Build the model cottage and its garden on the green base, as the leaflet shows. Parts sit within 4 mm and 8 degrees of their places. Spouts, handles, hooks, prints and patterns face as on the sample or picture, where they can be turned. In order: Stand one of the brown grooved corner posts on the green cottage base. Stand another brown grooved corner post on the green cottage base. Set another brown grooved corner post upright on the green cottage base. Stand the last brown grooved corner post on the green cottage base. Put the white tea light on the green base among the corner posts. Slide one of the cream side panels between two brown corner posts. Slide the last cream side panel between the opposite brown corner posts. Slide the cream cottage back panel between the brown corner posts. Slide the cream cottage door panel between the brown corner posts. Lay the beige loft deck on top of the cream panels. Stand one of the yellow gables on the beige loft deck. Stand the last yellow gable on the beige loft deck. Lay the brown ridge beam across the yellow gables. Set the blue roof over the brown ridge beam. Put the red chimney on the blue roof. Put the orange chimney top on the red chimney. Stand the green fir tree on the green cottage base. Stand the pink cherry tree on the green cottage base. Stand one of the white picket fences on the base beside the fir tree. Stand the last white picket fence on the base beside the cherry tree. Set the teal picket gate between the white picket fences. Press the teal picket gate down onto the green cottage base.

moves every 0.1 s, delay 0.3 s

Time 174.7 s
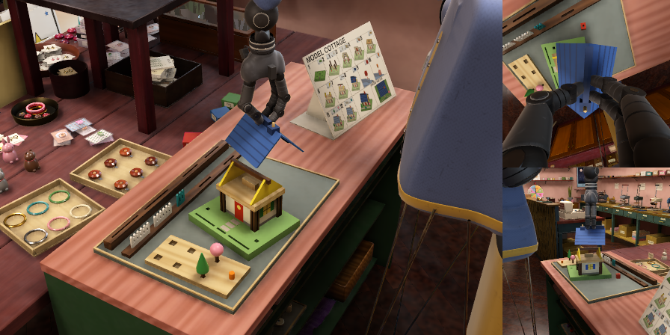C534 R502699596503600502579497562005t500486676i515514677m485514677e528565687

R500532498
R501524498e491518499
R501516498e495511499
R501508498500500501500
hold
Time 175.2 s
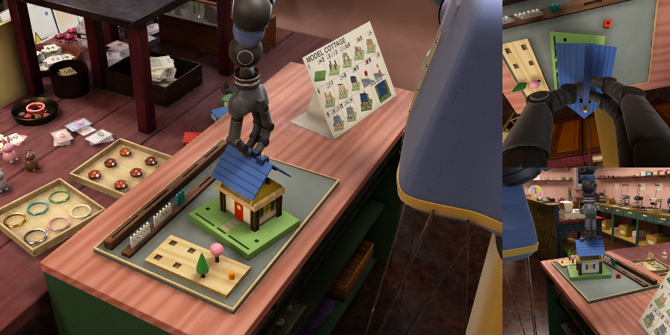C534 R497718591503600502570497571005t500486676i515514677m485514677e517577680

hold
hold
R501499499
hold
hold
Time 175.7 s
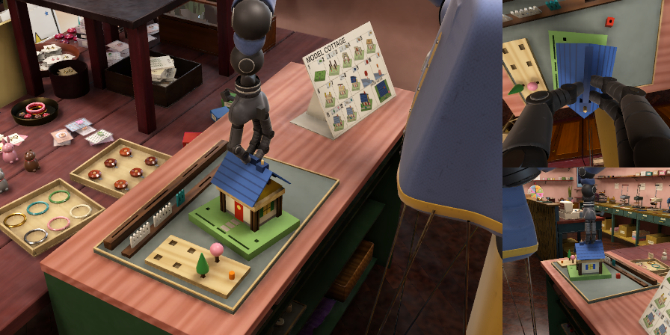C534 R497720591502600502570497571005t500486676i515514677m485514677e516579680

R501499499
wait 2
R501499498
hold
R500501498
R500503497
R500504497
R501503498
